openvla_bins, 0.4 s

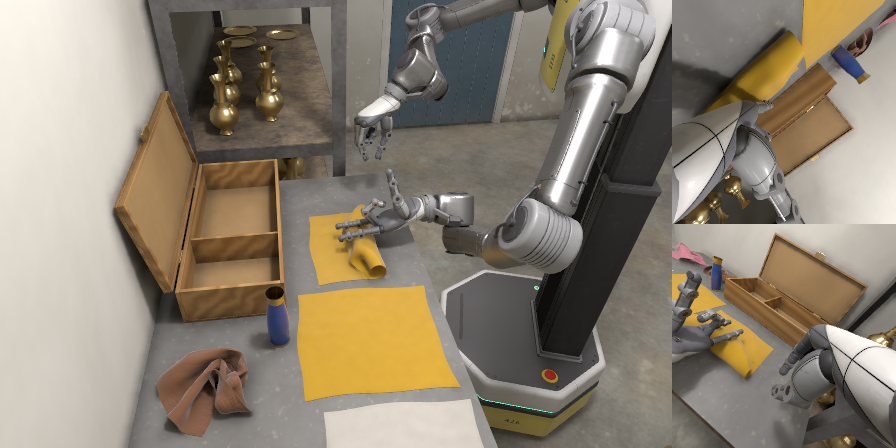R 92 -177 1221, -2 89 45, -94 14 -31, 7, tips 16 34 134, 16 68 135, 7 47 80, -11 44 71. L 61 -54 1058, -75 -49 -44, 65 -67 -37, 104, tips 6 31 124, 29 -154 106, 6 -38 78, -19 -155 108. Base. Camera 742, 0 -79 -61

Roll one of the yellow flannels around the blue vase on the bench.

128 128 128 128 128 128 18 128 128 128 128 128 128 128 128 128 128 128 128 114 129 126 128 128 128 255 128 128 128 129 128 128 128 128 128 128 128 128 128 128 128
